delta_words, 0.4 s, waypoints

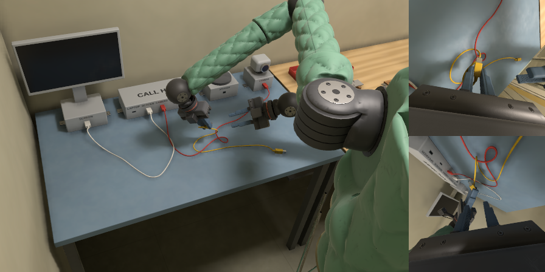R 153 901 1043, -89 45 7, 28 66 -70, 30. L 57 952 1064, 51 85 13, 83 -44 -35, 15. Base. Camera 1042, 3 69 73, 100 -5 0

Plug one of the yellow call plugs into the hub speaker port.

R right 115 up 9 near 9 tipnear 16 cw 9 tipright 11 L left 19 down 21 away 77 tipaway 7 ccw 21 tipleft 12 close 15 B500500500
